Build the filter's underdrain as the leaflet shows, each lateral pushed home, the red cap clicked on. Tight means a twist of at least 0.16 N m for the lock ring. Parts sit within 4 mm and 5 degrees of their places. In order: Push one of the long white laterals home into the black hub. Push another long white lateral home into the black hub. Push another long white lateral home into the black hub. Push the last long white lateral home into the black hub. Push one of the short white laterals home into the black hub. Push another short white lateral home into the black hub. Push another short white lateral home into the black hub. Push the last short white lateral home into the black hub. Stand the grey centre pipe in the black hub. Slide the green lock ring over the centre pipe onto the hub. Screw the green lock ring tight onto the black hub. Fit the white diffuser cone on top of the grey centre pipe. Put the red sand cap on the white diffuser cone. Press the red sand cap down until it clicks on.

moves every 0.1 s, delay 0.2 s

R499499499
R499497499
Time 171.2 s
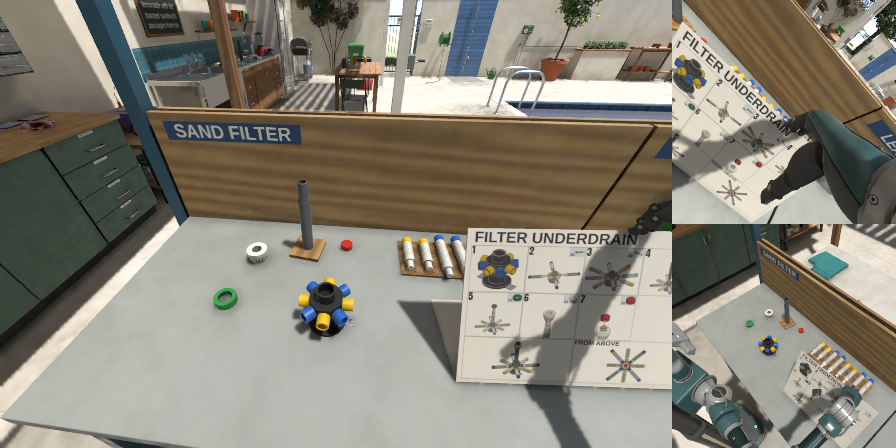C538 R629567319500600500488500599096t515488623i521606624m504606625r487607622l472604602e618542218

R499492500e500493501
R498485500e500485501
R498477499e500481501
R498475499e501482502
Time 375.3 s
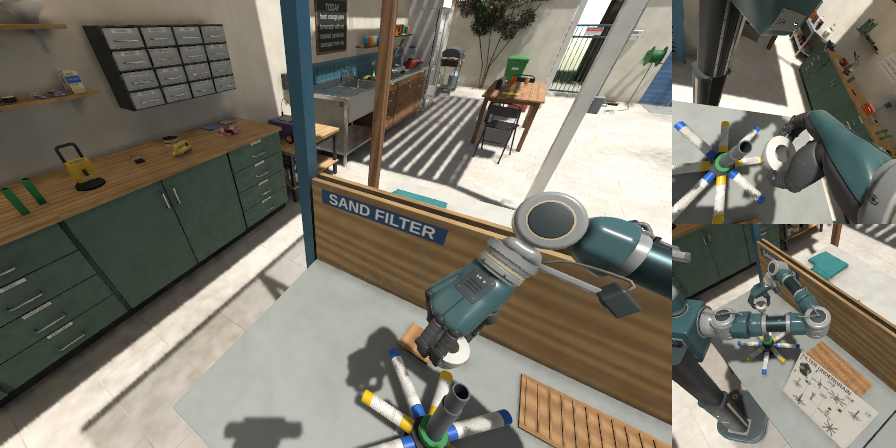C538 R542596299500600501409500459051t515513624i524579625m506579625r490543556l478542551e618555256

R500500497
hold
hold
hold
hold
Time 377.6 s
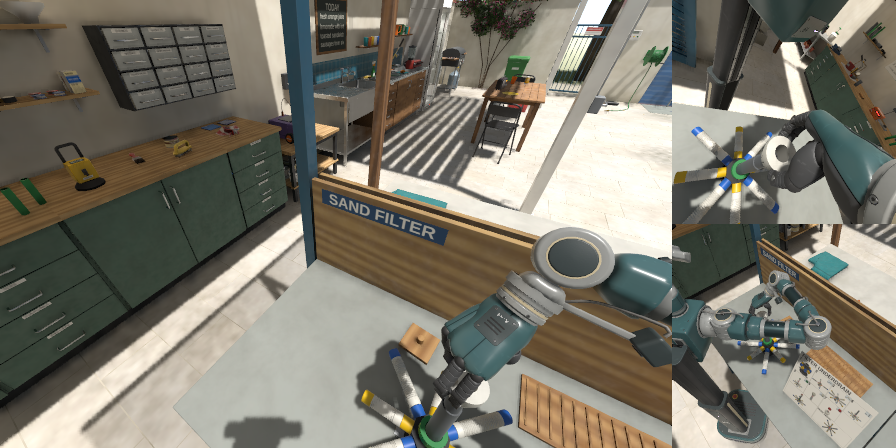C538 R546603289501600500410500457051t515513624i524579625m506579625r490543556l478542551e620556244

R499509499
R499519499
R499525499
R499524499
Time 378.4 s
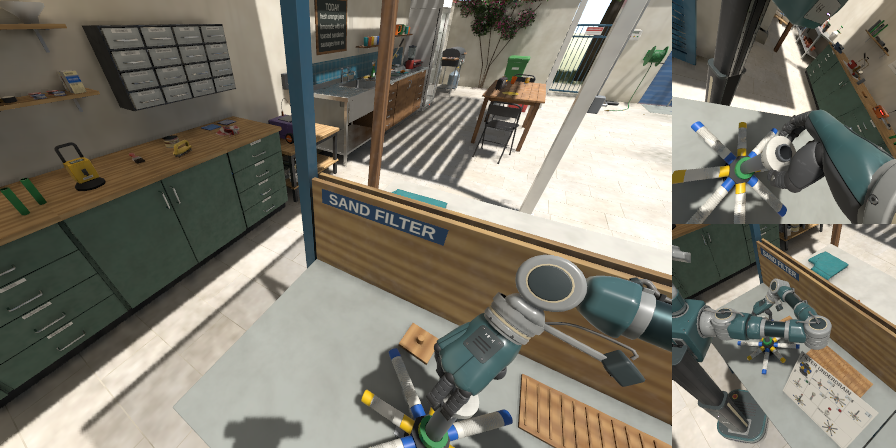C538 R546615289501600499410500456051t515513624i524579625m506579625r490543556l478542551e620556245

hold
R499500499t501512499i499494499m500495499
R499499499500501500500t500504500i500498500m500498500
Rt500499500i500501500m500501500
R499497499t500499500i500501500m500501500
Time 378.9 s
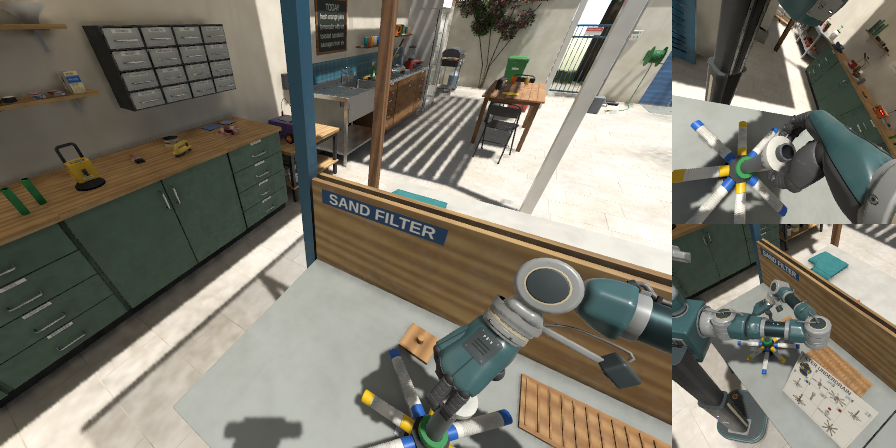C538 R546616290501600500410500456051t515513624i524579625m506579625r490543556l478542551e620556245

R499488498t500499500i500502500m500502500
R498478500500501500500t500498500i500502500m500502500
R498473510500509500500t500495500i500506500m500506500r500499501l500499501
R498477523500519500500t500495500i500507500m500507500r500499502l500500503
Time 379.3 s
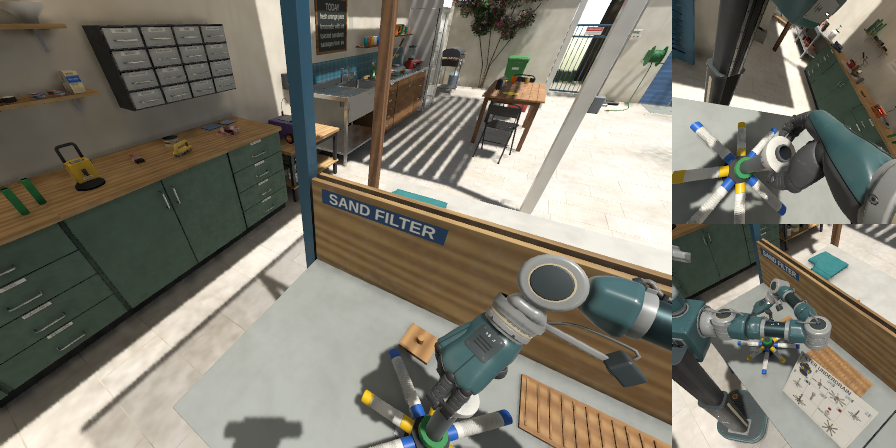C538 R546613289500600500410500457056t515510624i524581625m506581625r490543556l478542551e620556244

R500495538500533499500m500505500r500498506l500499504
R502514549500544499500r500499504l501498506
R508528552500550500500r500499506l501498504
R513534549501551500500r500499505l500500502
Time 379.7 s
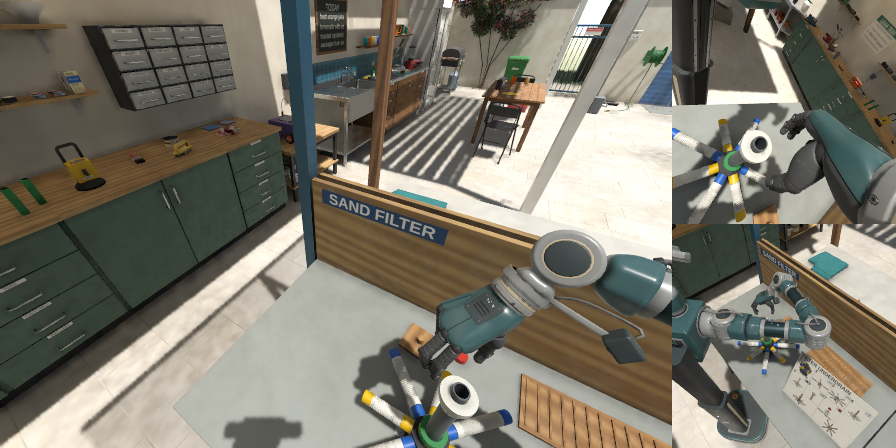C538 R546607301501600499401501489067t515506624i524588625m506588625r490541560l478541555e620556245

R518536543501550500500r500499503l500500502
R522536538501549499500r500500502
R525534532501546499500r500500501l501499502
R526533527502542499500l501499501
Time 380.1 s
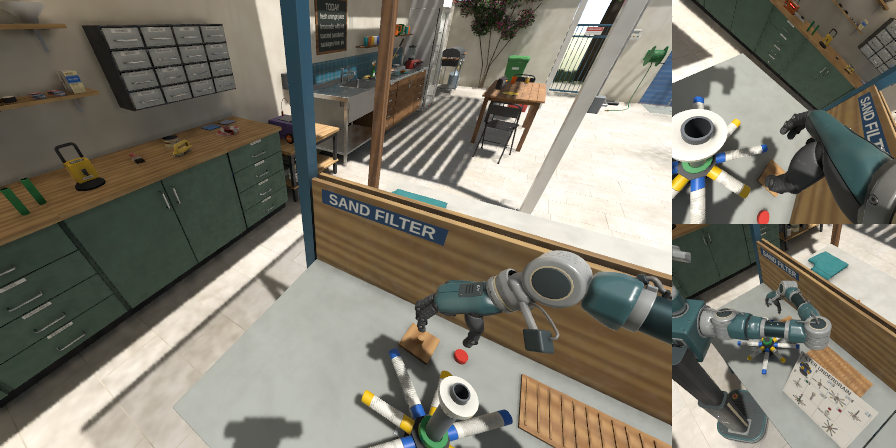C538 R552620320500600498417501555068t515505624i524588625m506588625r490540565l478540558e620556244

R527534522502539499500
R529536519501538499500
R533541516500538499500
R536546514500538499500
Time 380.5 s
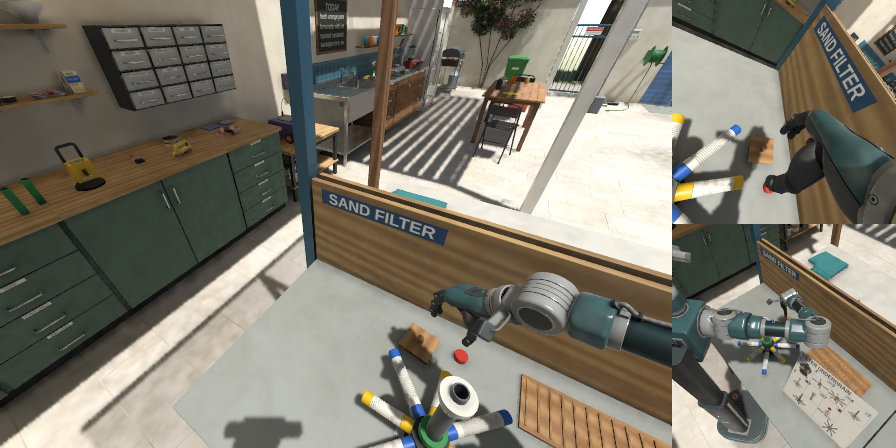C538 R564634331500600499461501592068t515505624i524588625m506588625r490540566l479539560e620557246

R537553511501536499500e494511523
R535557508501533499500e492513528
R528557505501526499500
R520553502500518499500
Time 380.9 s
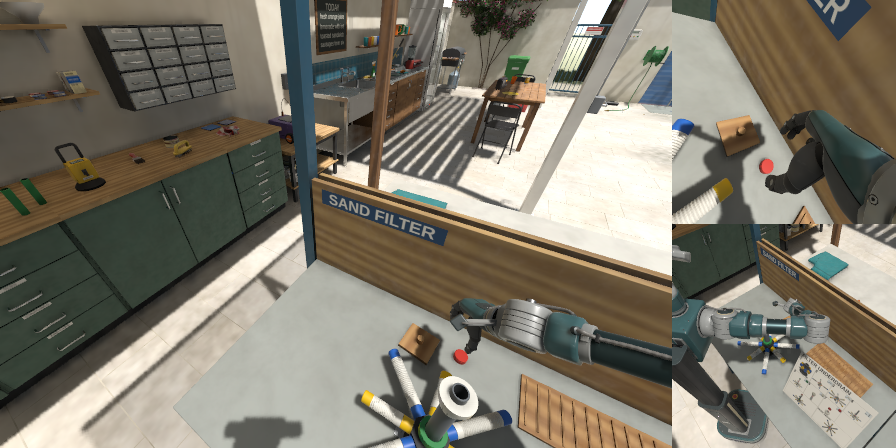C538 R579654337499600499511501599068t515505624i524588625m506588625r490540566l479539560e618562253

R511542499500509499500
R505529498500504499500
R500515498
R499505498
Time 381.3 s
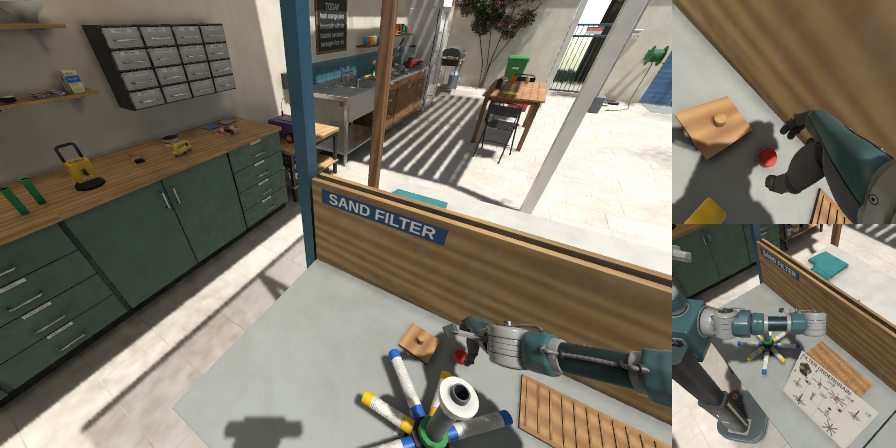C538 R586673338500600500533500595068t515505624i524588625m506588625r490540566l479539560e614568263

R499500499
hold
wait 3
R499506501501500500500t500505500i500494500m500494500
R500514502t500511500i500489500m500489500
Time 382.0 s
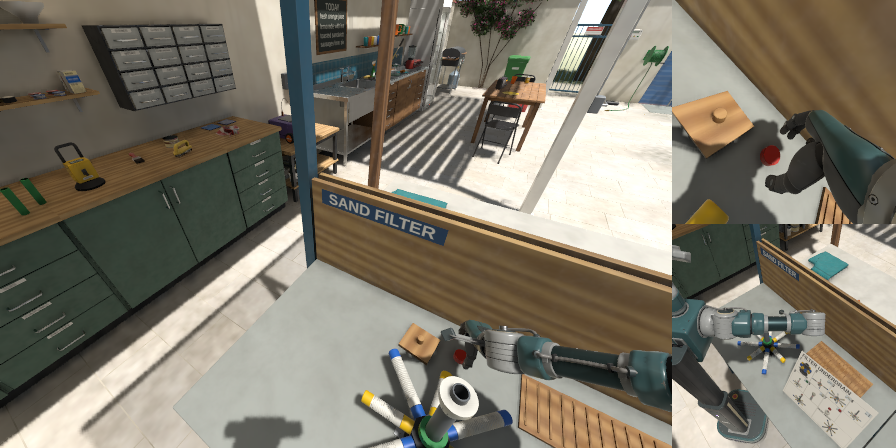C538 R586675338500600499533501594068t515505624i524588625m506588625r490540566l479539560e613570265

R500519502t500504500i500498500m500498500
R500519501i500499500m500499500
R499515500t500503500i500497500m500497500
R499511498
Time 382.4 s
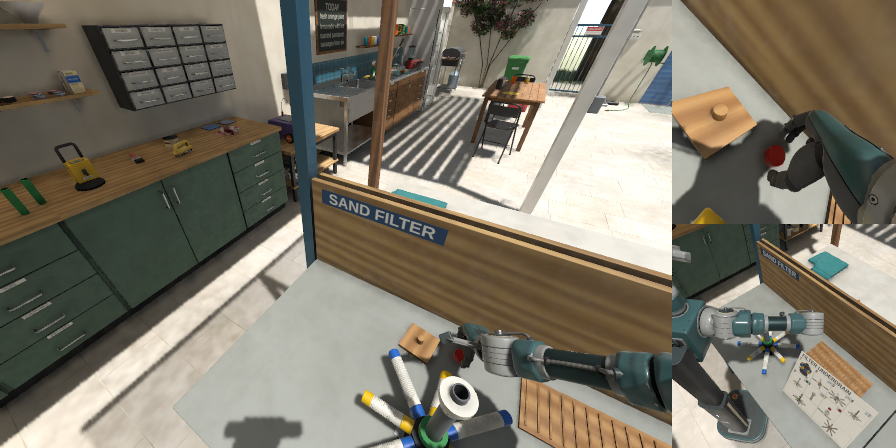C538 R586681339500600500533500594055t515512624i524582625m506582625r490540566l479539560e612573267

R499505498
Rt500504500i500498500m500498500
Rt500509499i499495500m500495499r500500498l500500498
Rt500501500i500499500m500499500r499500500l500500499
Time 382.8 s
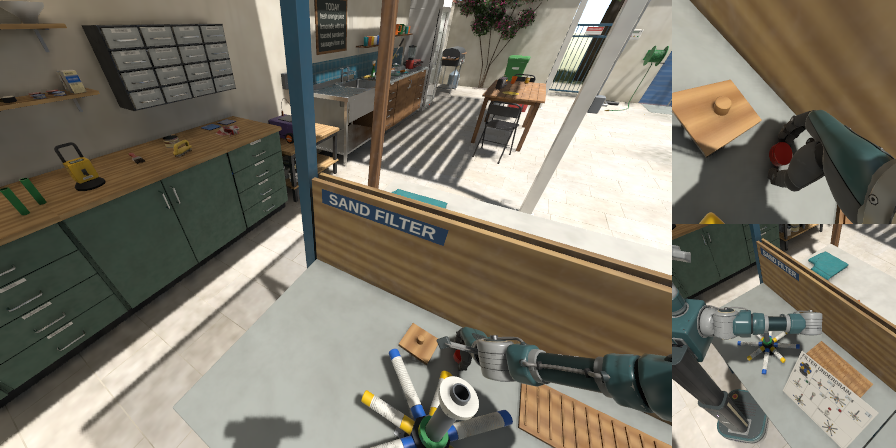C538 R586685339500600500533500594047t515515625i524578625m506578625r490540566l479539560e610576269

Ri500501500m500501500r500500501l500500501
Rl500500501
hold
R500499499
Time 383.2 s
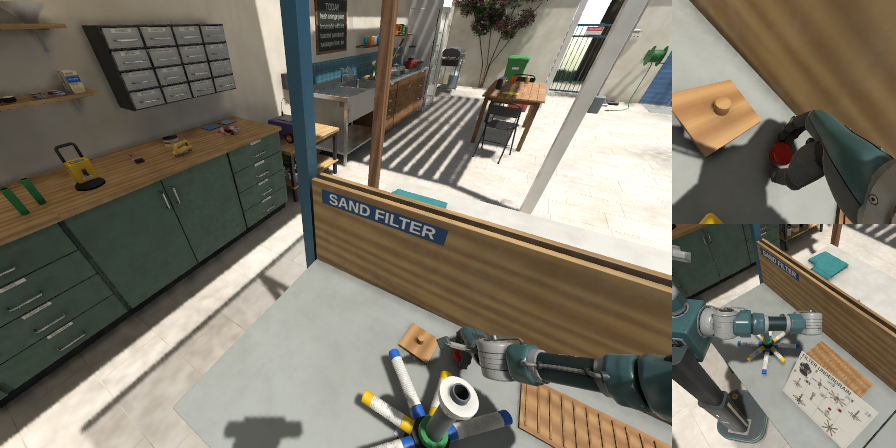C538 R586685339500600500533500594044t515517624i524577625m506577625r490540566l479539560e610576269

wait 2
Rt500506500i500495500m500495500
R499499499
Ri500495500m500495500
Rt500505500i500495500m500495500
Rt500504500i500495500m500495500
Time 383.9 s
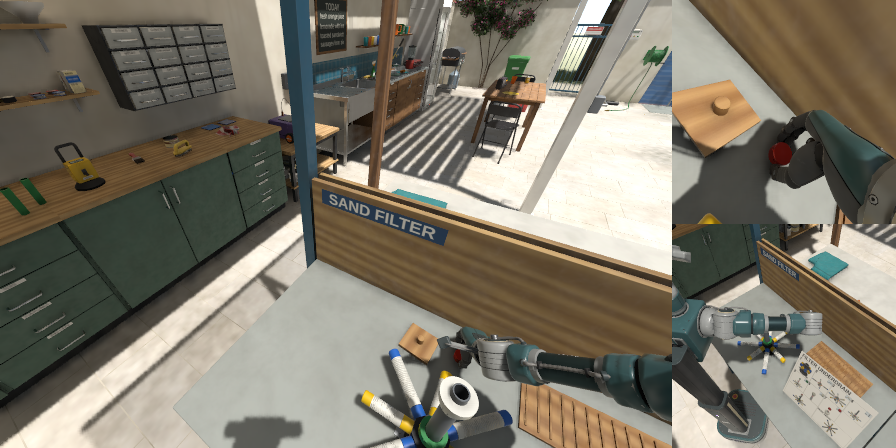C538 R587685339500600500533500594036t515522625i524573625m506573625r490540566l478539560e610576269

Rt500501500i500495500m500498500
R499499499t500503499i500499499
Rt500511498i499497499m500496499r500500498l500500498
Rt501517496i499494499m500493498r500500497l501500497
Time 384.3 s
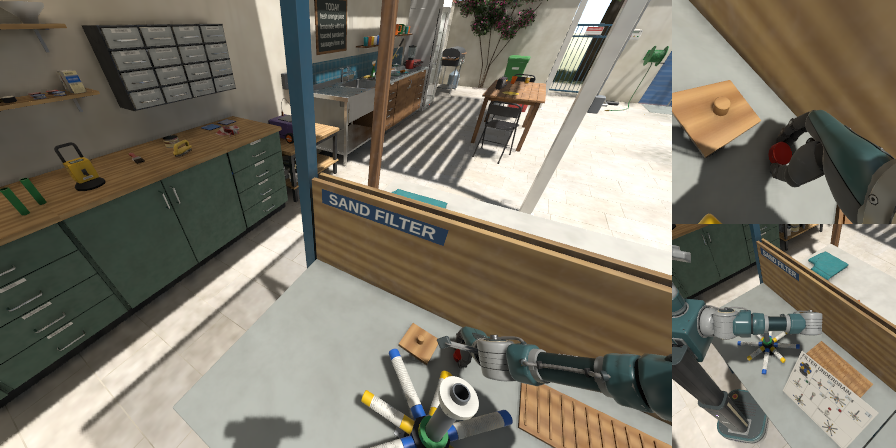C538 R587685339500600500533500594031t515523625i524568626m506570625r490540566l478539560e610576269

Rt501518495i499492498m500492497r500500497
R499494499i499490498m500491497r500500497l501501497
R499485499t501517496m500490497r500500497
R497469499501498499500r500500497l501500498
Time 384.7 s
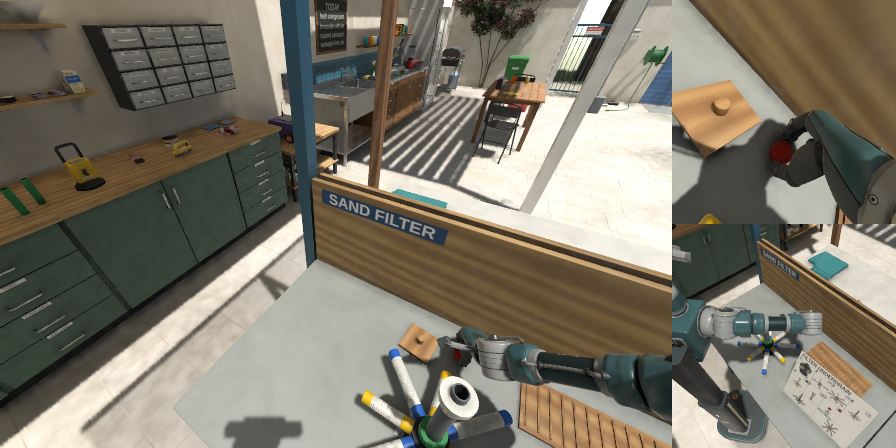C538 R587685339500600500533500594028t515526624i524569625m506570625r490540563l479539557e610576269

R494453498500496499500r500500497l500500498
R490440499500492500500
R485434498500488500500t502518495i499492498r500501497l500500498
R478434497500483500500
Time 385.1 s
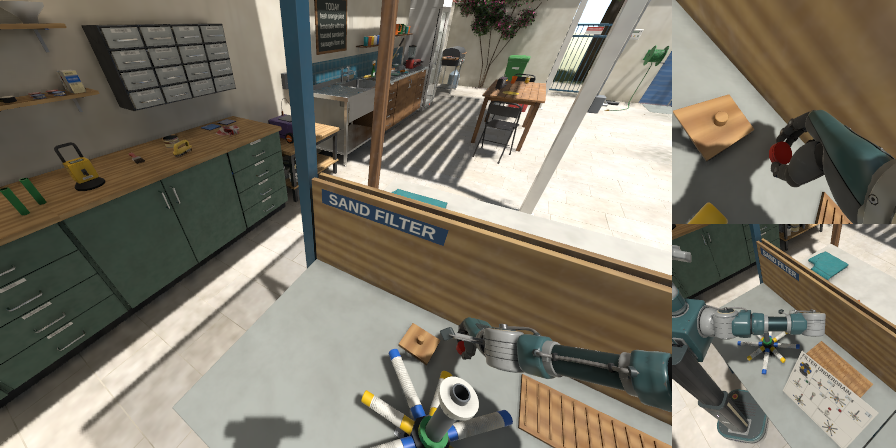C538 R585671339501600500530499595028t515525624i524568625m507569625r490540560l479540554e613570264

R472436495500477500500l500501498
R467441493500471501500r499501499
R465446491500467501500
R464452489500465500500
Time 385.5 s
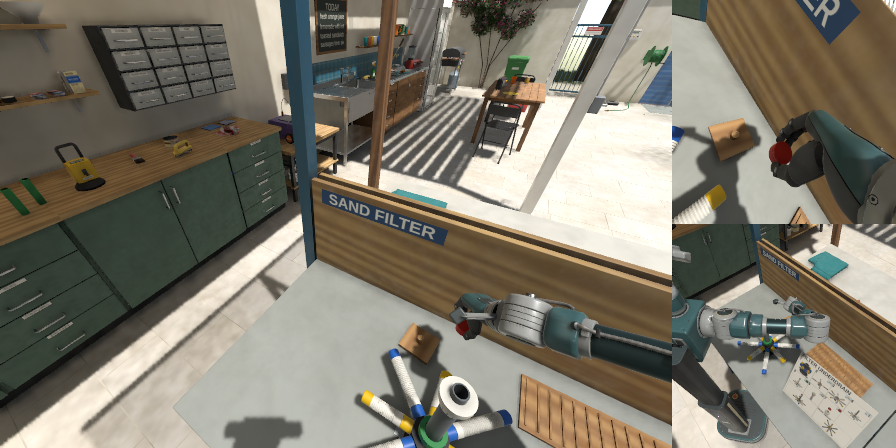C538 R576645338501600501504499600028t515525624i524568625m507569625r490541557l479540552e618561253

R465458486500463500500t502518495r500501499l500501499
R466464482500462500500
R468468478500460501500
R470470473500457500500
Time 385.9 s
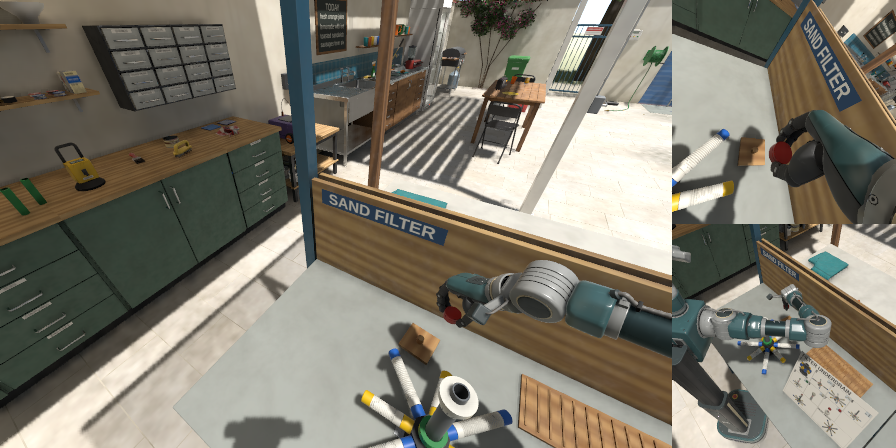C538 R562626334500600501456500590028t515525624i524568625m507569625r490542556l478541551e619557247

R471471469500454500500
R474472464499452500500
R477473459499452501500
R482475456499453501500
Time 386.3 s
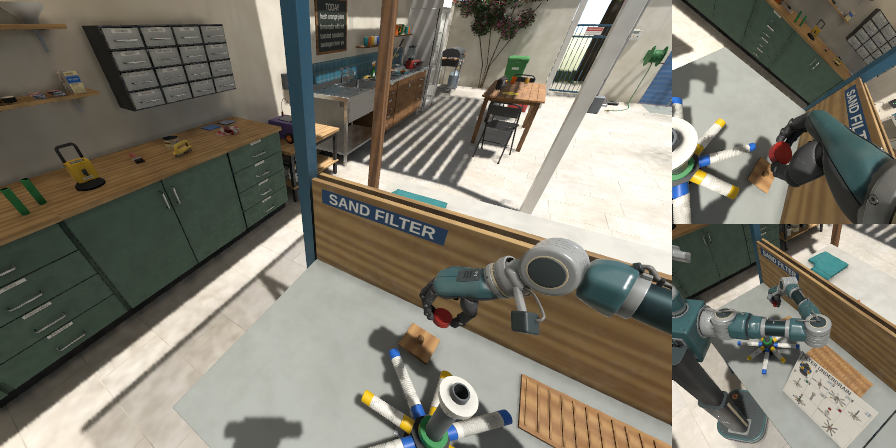C538 R550614323500600501413500549028t515525624i524568625m507569625r490542556l478542551e619557247

R487478456499456500500
R492482459499462500500
R495486464499469500500
R497492471499476499500
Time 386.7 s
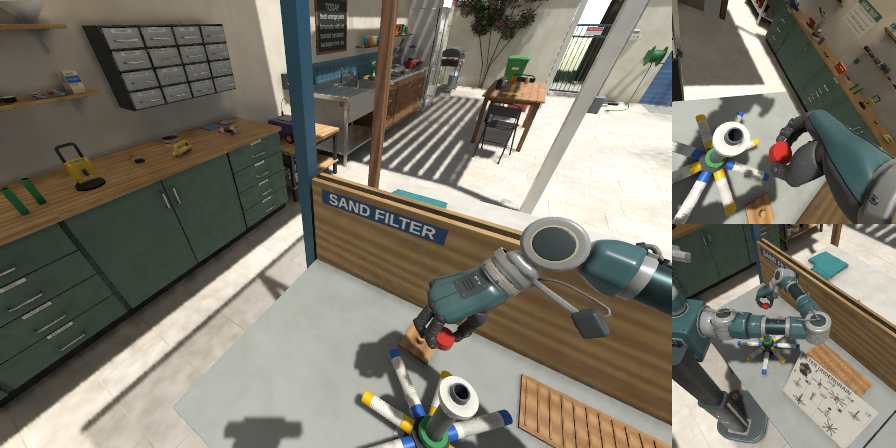C538 R544604307500600501401500488028t515525624i524568625m507569625r490542556l478542551e619556250

R498498479499484499500
R499501488499491500500
R499501494499496500500
hold
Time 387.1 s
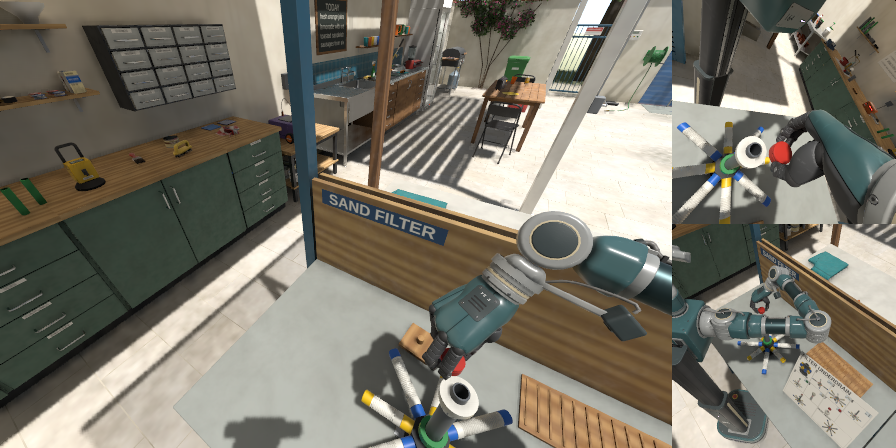C538 R543601296500600501409500459028t515525624i524568625m507569625r490542556l478542551e619556251

hold
hold
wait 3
Rt503518496i498491498m499491497r500501500
hold
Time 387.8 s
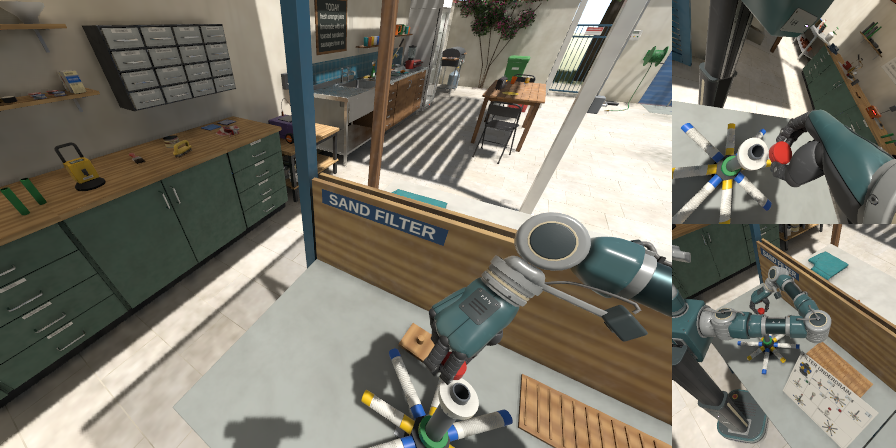C538 R543602296500600500410500457028t515525624i524568625m507569625r490542556l478542551e619556251

R499500498
hold
hold
hold
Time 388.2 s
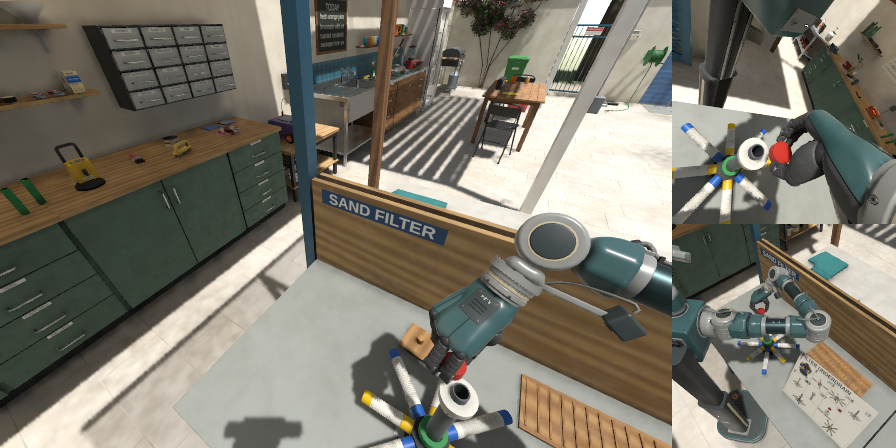C538 R543602295500600500410500457028t517525625i524568626m506569625r490543556l478542551e619556251

R501504494
R504508489501500499500t500518495
R506511485
R506511485
R504511489
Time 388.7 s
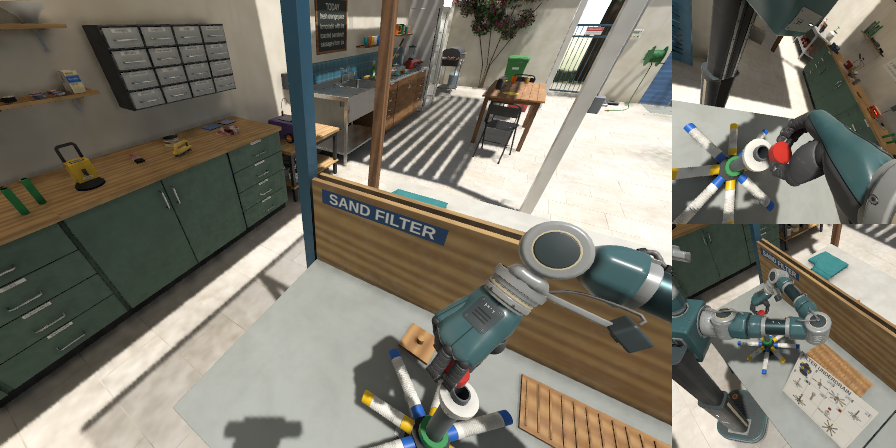C538 R544604293500600500410501457028t517525625i524568626m506569625r490543556l478542551e619556249

R502510494
R500508498
R499506499
R498504499
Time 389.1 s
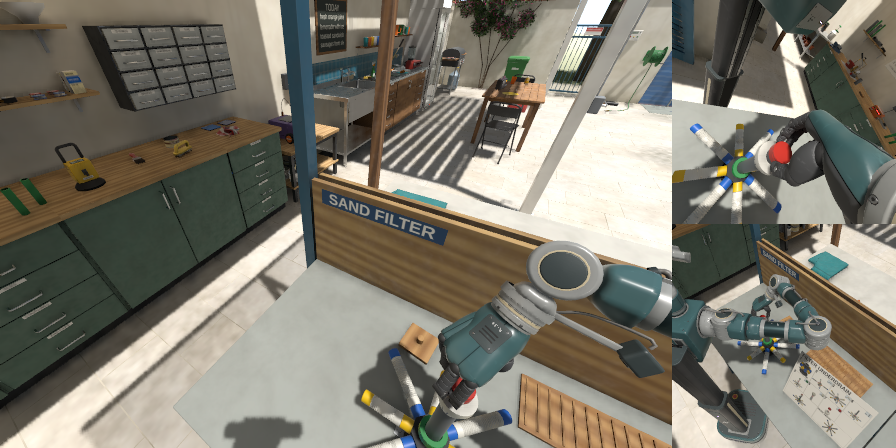C538 R546608290501600501410501457028t516525625i524568626m506569625r490543556l478542551e620555244

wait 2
R499499499
Rt500517495
R499501499
R499504499
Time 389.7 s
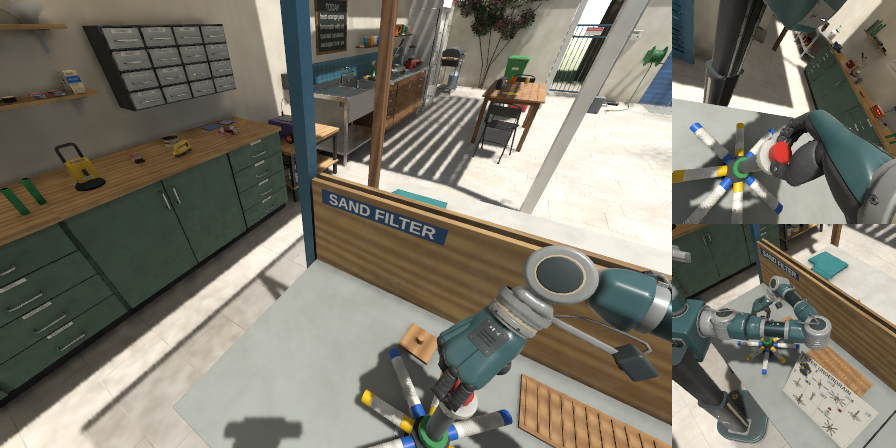C538 R546610290501600500410501457028t516525625i524568626m506569625r490543556l478542551e620556244

R499505499
R499503499
hold
hold
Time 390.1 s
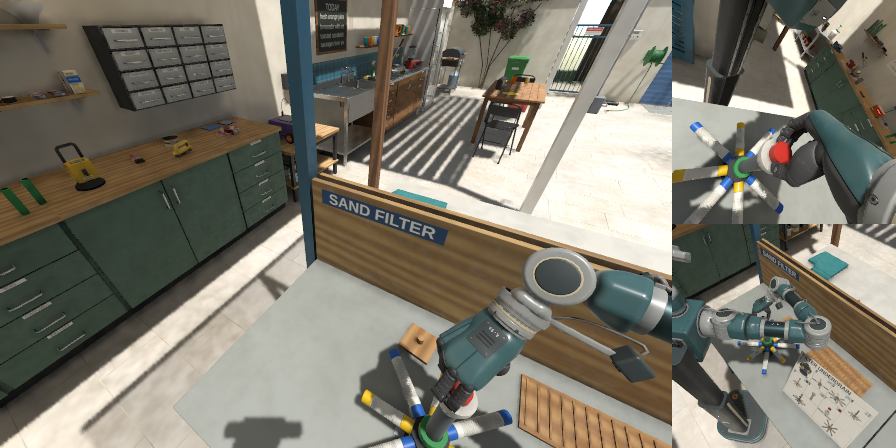C538 R546611290501600500410501457028t515525624i523568626m506569625r490543556l478542551e620556244

R499501499t500509498i500496499m500496499
R499500499t500501500i500500501m500499500
R499499499t500499500i500501500m500501500
R499498499t500499500i500502500m500502500
R498492499t500498500i500502500m500502500
R498487499t500498500i500503500m500503500
R498486499m500502500
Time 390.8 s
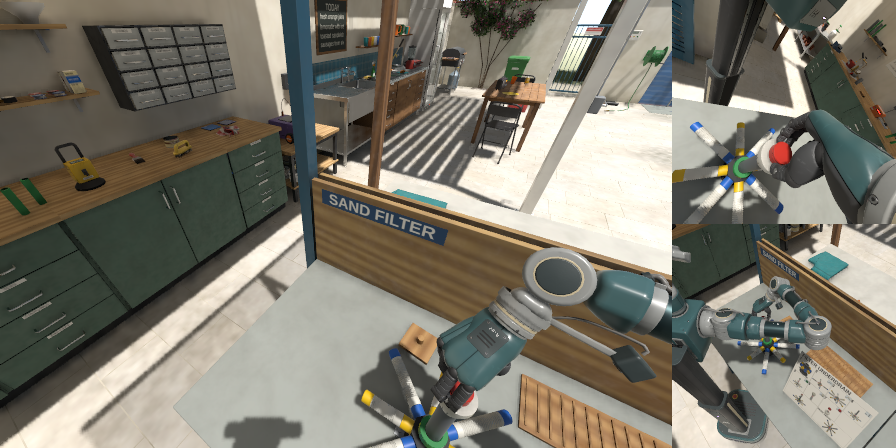C538 R546611290501600500410501457032t515523625i524570626m506570625r490543556l478542551e620556244

R499490499m500501500r500499502l500499502
R499494499499500500500r500497504l500499503
Rr500498506l501498506
Rr500499503l500500504
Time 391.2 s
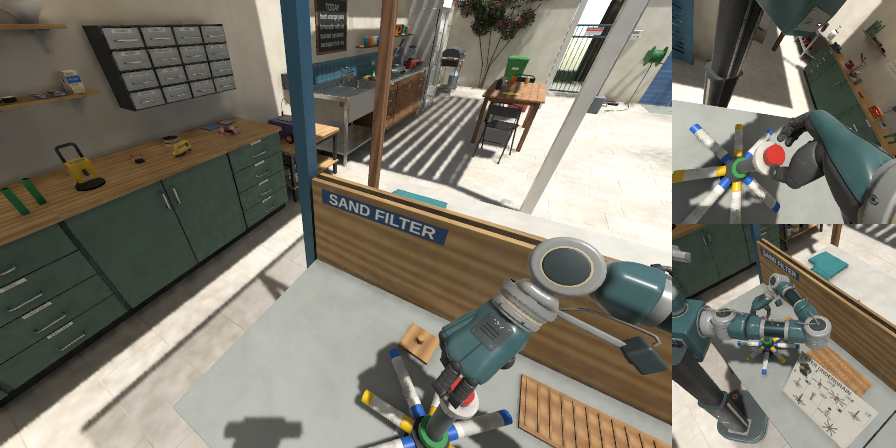C538 R546606290500600501410501457036t515521625i524572626m506573625r490543556l478541551e620555244

Rm501500500r500500502l500500502
Rr500500502l500500502
hold
Rr500500502
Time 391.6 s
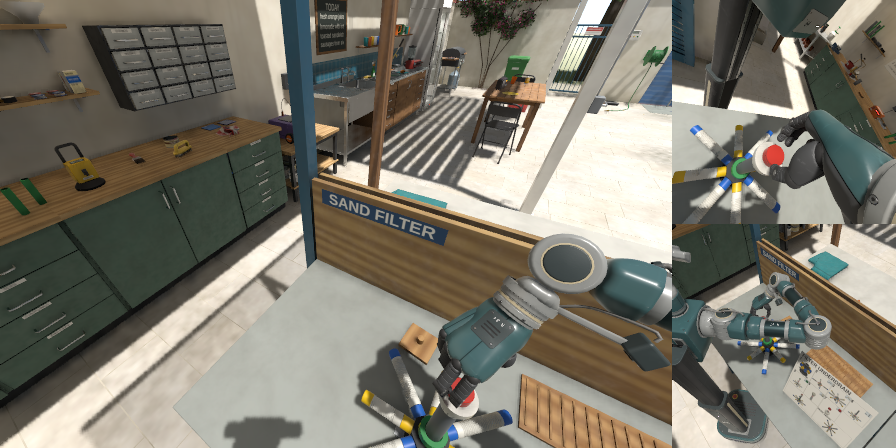C538 R546606290500600500410500457037t515521625i524572626m506573625r490540562l478540556e620555244

Rt500506500i500493500m500495500r500500503l501499502
hold
Rt500506500i500493500m500494500
Rt500505500i500493500m500494500
Rt500505500i500493500m500494500
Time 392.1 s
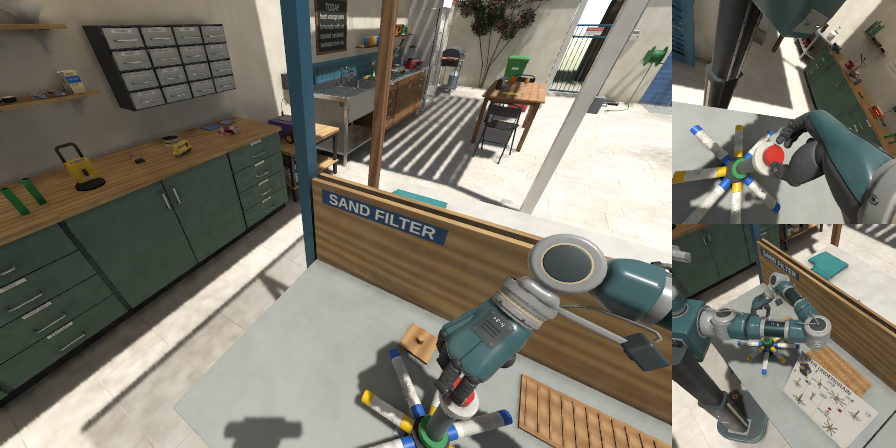C538 R546606290500600500410500457026t515526625i524566626m507568625r490540566l479539559e620555244

Rt500505500i500492500m500494500
Rt500505500i500495499m500494500
Rt500505500m500494500
Rm500499500
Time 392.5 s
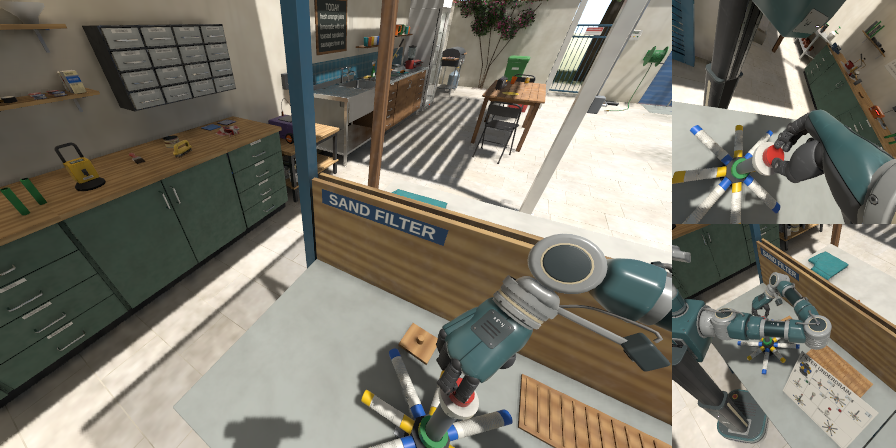C538 R546606290500600500410500457013t515532625i524558626m507561626r490540566l479539559e620555244

Rt500505498i499498499m500498498
R499501499t499502500i500500501m500499500
R500505499501500500500i500501500
R501509499
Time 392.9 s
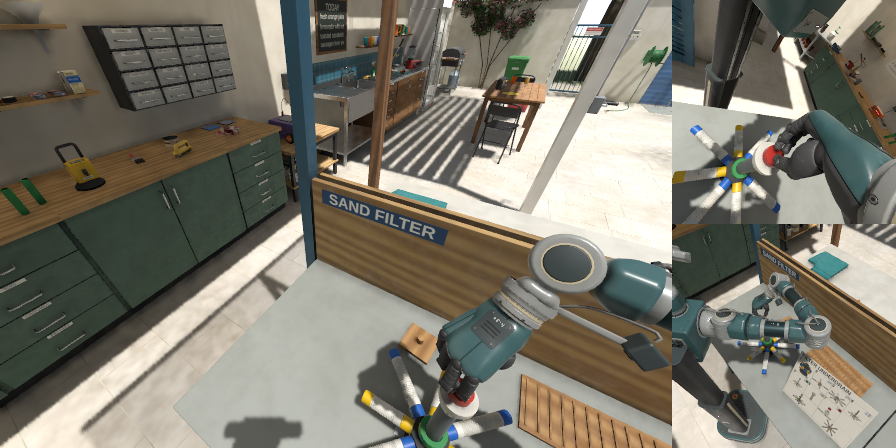C538 R546606290500600500410500457004t516537624i523555625m507557625r490540566l479539559e620555244

R500510498
R500513498
R500515499i500501501
R500516499
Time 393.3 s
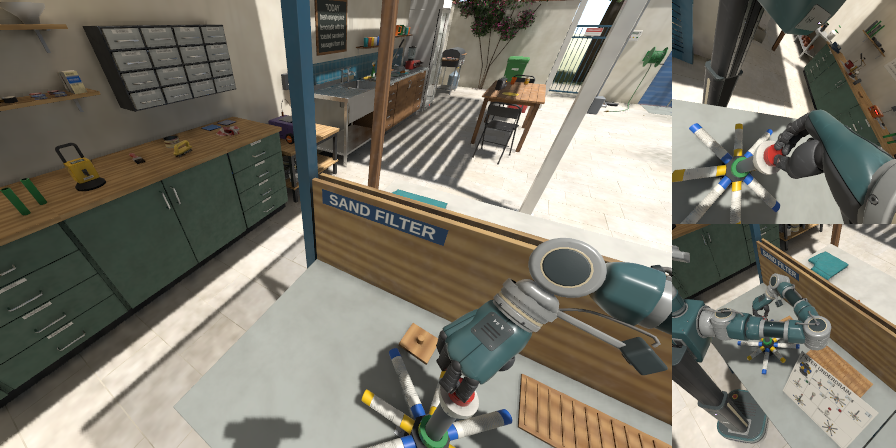C538 R546607290500600501409501457004t515536625i523555624m506555625r490540566l479539559e620555244

hold
Rt501501499m500502500
Ri501502501
Rt502502500m500502501
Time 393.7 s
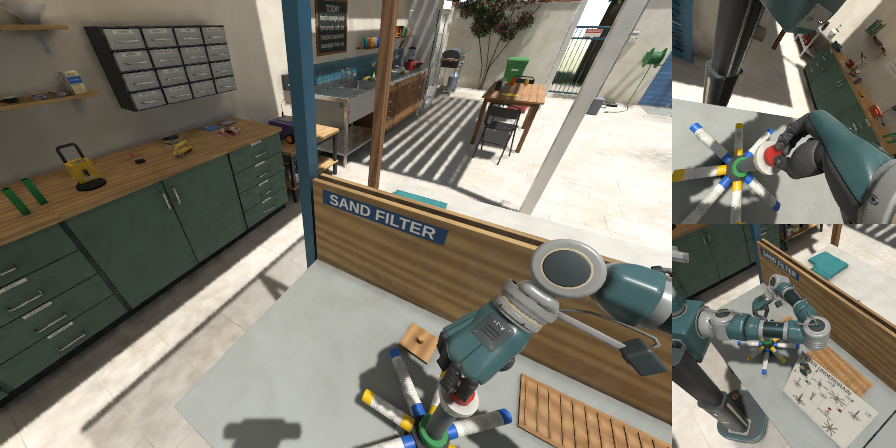C537 R547607291501600502409501458004t514536625i523555625m506555625r490540566l479539559e621555245

Rt501503500
R500517500t501508498i500499500m500497499r500500499l500500499
R500518500t502513496i499496499m499494498r500500497l500500497
Rt502514495i499495498m499494497l501500497
Rr500500497
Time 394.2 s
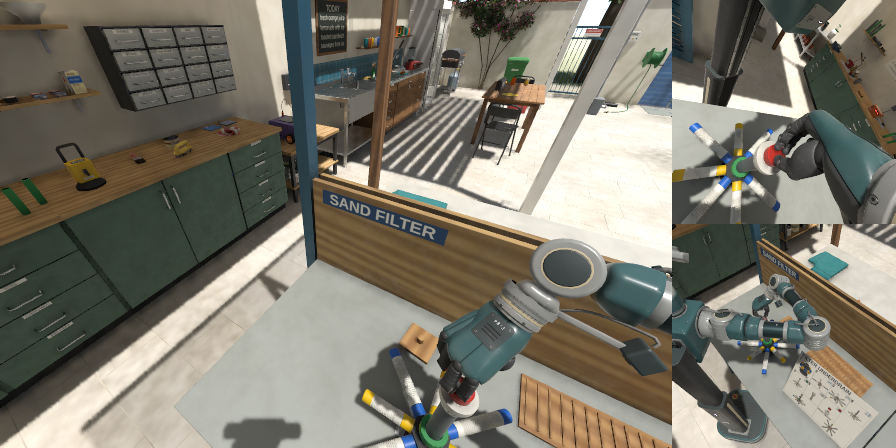C537 R547607291501600502409501458004t514536624i523555625m506555625r490540565l479539559e621555244

Rt502512496r500500497l501501497
Rt502507498m500499500
Rr500500497l500500498
R499512500t502504499i500501501m500501500r500500499
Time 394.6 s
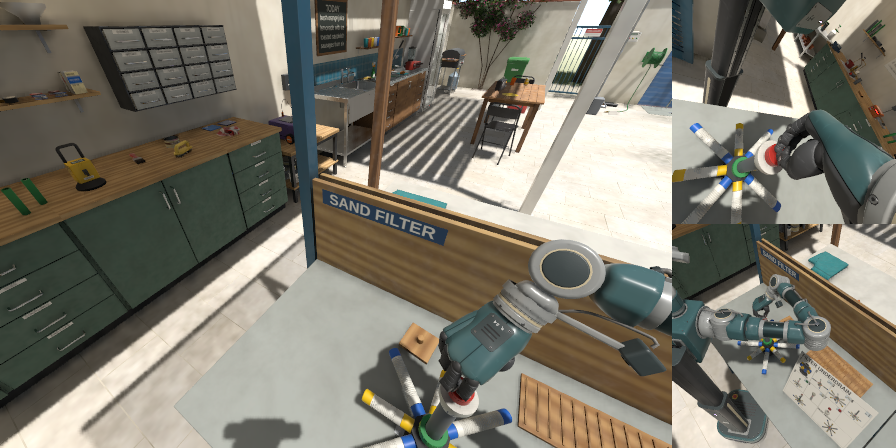C537 R547608291500600501409501458000t515543621i522551623m506552623r490540561l479540555e621555245

R499504500499499500500t501491502i501512503m501511502r500500502l501500502
R499490501t500476503i502519502m501523502r500500504l500500504
R498471503t500471503i502522502r500499504
R493458510t500478501i500520500m500517500r500500502
R486458520t500490500i500511500m500508500r500500502l500500502
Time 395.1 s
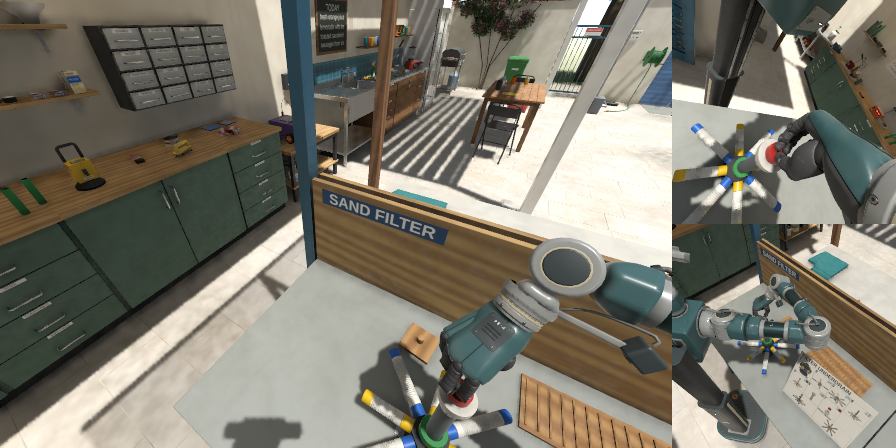C538 R547606290500600500410500457011t515535623i523560625m506563625r491540562l479539556e620555244

R483465527
R485472527
R489480520r499500501l500500501
R493488510
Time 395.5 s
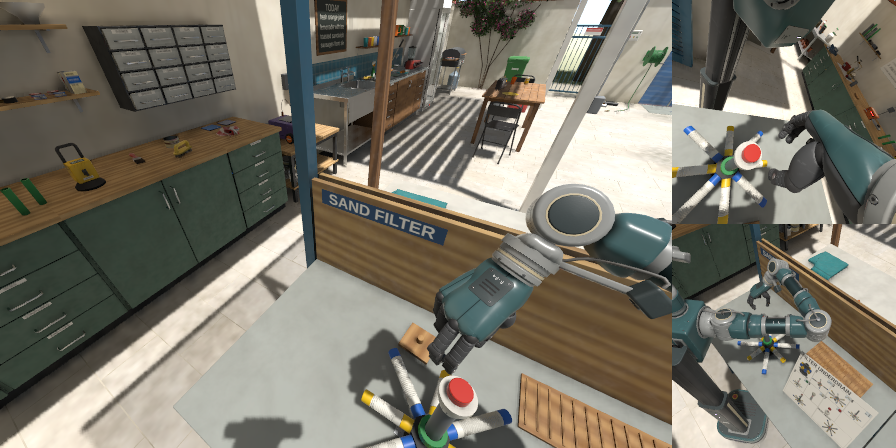C538 R543591297500600500410500457050t515514624i524579625m506579625r491540565l479539559e618556255

R496494503
hold
hold
hold
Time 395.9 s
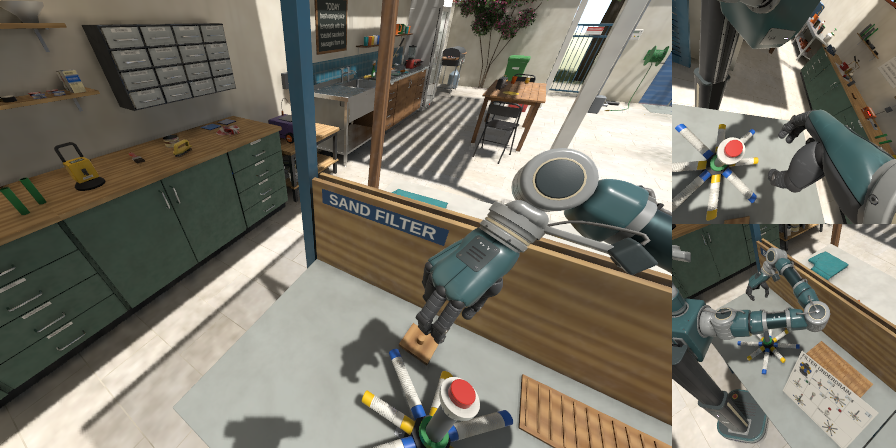C538 R540585303500600500410500457050t515514624i524579625m506579625r490540566l479539560e616556262

hold
hold
hold
hold
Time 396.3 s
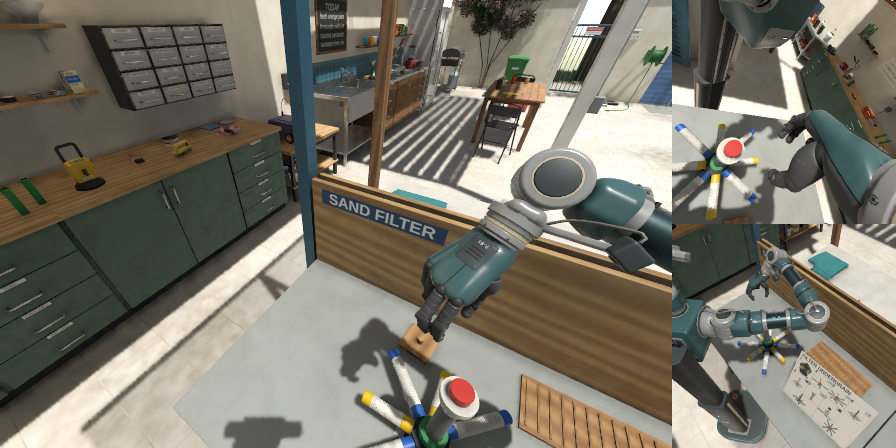C538 R540585303500600500410500457050t515514624i524579625m506579625r490540566l479539560e615556262

hold
hold
hold
hold
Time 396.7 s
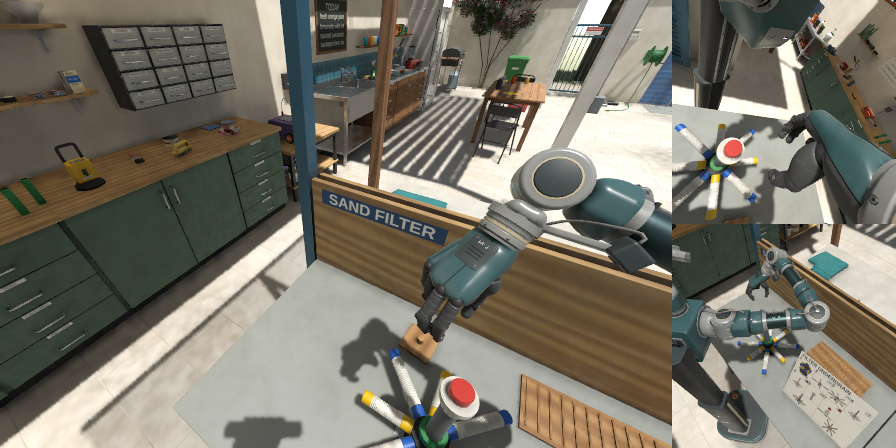C538 R540585303500600500410500457050t515514624i524579625m506579625r490540566l479539560e615556262

hold
hold
hold
hold
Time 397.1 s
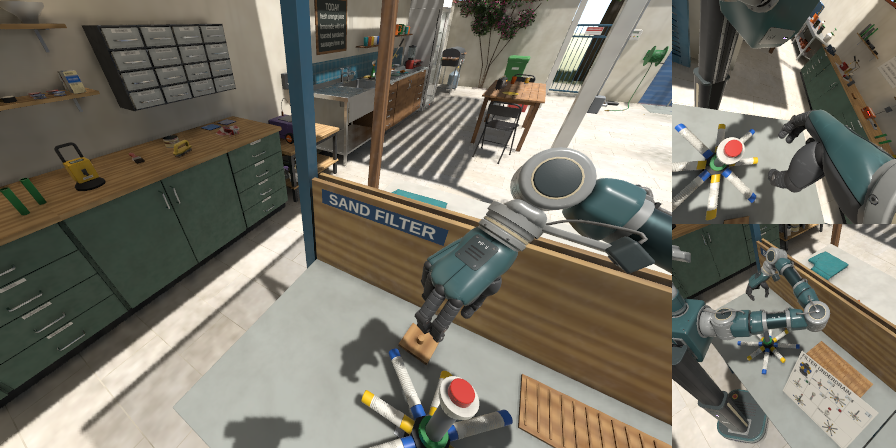C538 R540585303500600500410500457050t515514624i524579625m506579625r490540566l479539560e615556262

hold
hold
hold
hold
